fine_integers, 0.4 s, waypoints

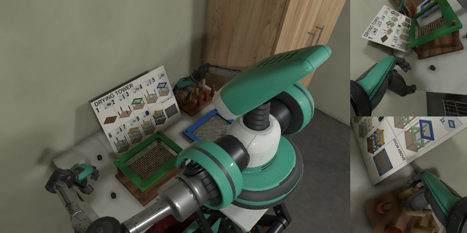R 595 -293 60, 1 1 -100, 80 60 1, 36, tips 15 21 124, 24 72 125, 6 73 125, -10 40 66, -22 39 60. L 438 390 121, 4 -4 -100, -43 90 -5, 47, tips 14 -16 124, 23 -78 125, 6 -78 125, -10 -40 66, -22 -39 59. Base. Camera -228 598 1139, 49 -50 -71, -70 -71 2
59500,-29289,5976,14005,28064,190,3617,1531,2129,12437,2373,7230,12547,634,7263,12500,-1009,4009,6648,-2152,3881,5979,43785,39039,12150,-6870,30288,-711,4748,1447,-1567,12401,2341,-7803,12528,646,-7827,12505,-995,-4020,6607,-2164,-3929,5948,0,0,0

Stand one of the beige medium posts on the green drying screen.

59453,-29289,5956,14006,28062,180,1142,1538,3453,12440,2375,5887,12552,633,6046,12502,-1012,4007,6656,-2148,3890,5944,43788,39032,12142,-6870,30289,-713,4780,1456,-1546,12401,2347,-7822,12530,644,-7867,12501,-1001,-4038,6580,-2129,-3916,5897,5,-11,-1
